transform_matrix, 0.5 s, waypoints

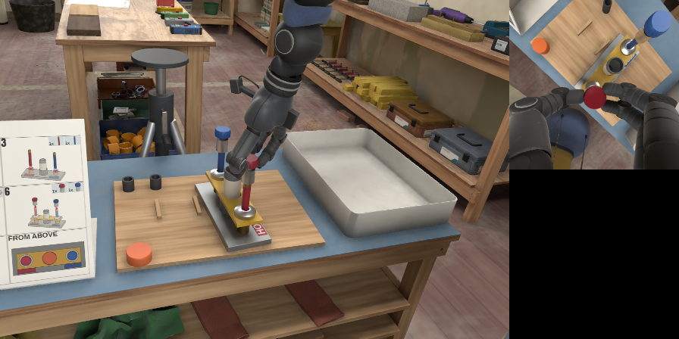R 671 3 182, 27 7 -96, 37 -93 3, 24, tips 0 -25 158, 15 21 160, -15 22 160. Camera 131 467 582, 65 -58 -50, -62 -78 9
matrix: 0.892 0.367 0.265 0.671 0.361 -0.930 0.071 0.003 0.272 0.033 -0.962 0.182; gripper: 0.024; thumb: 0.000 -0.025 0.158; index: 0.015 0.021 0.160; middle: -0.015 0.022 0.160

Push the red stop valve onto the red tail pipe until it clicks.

matrix: 0.892 0.367 0.265 0.671 0.361 -0.930 0.071 0.003 0.273 0.032 -0.962 0.167; gripper: 0.009; thumb: 0.000 -0.010 0.151; index: 0.015 0.009 0.154; middle: -0.015 0.009 0.154
